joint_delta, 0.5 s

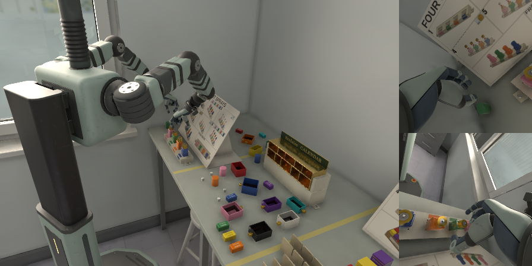R joints 107 -4 2 68 -48 -41 -75, 504 -33 121, -1 0 -100, -38 93 0, 38, tips 13 4 98, 13 74 100, 5 36 63, -9 34 55. L joints 111 0 -2 71 -20 -6 -22, 646 138 124, -1 -1 -100, -86 50 0, 22, tips 12 -22 104, 20 -57 106, 5 -57 105, -8 -33 56. Torso joints 817. Base. Camera -420 -781 708, 74 50 -46, 57 -82 2

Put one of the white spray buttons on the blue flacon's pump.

R607589372784508697440477t501515493i501487492m500500500r500500500 L499500500499500500500499t500500500i500500500m500500500r500500500 B500500500
